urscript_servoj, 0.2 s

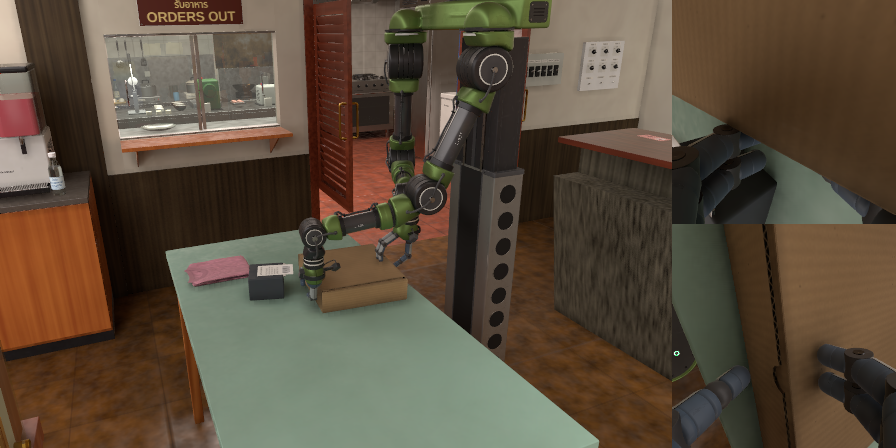R joints -65 -20 111 6 -93 70, 252 3 72, 55 -5 -84, 83 -7 55, 49, tips 0 -34 145, 12 32 147, -12 33 147. L joints -11 18 63 0 -81 -84, 550 36 44, -6 -64 -76, 7 76 -64, 25, tips 0 21 145, 12 -21 147, -12 -20 147. Torso joints 753. Base. Camera 1014 1478 805, -34 -88 -34, -93 37 -2
servoj([-1.1358, -0.3416, 1.9309, 0.1078, -1.6266, 1.2261]) # right
rq_move(155) # right
set_thumb([0.000, -0.034, 0.145]) # right
set_index([0.012, 0.032, 0.147]) # right
set_middle([-0.012, 0.033, 0.147]) # right
servoj([-0.1973, 0.3178, 1.0995, 0.0024, -1.4181, -1.4616]) # left
rq_move(205) # left
set_thumb([0.000, 0.021, 0.145]) # left
set_index([0.012, -0.021, 0.147]) # left
set_middle([-0.012, -0.020, 0.147]) # left
set_torso([0.753])
set_base([0.000, 0.000, 0.0000])

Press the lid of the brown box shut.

servoj([-1.1260, -0.3391, 1.9252, 0.1184, -1.6300, 1.2136]) # right
rq_move(185) # right
set_index([0.012, 0.028, 0.146]) # right
set_middle([-0.012, 0.029, 0.147]) # right
servoj([-0.1972, 0.3169, 1.1012, 0.0024, -1.4181, -1.4618]) # left
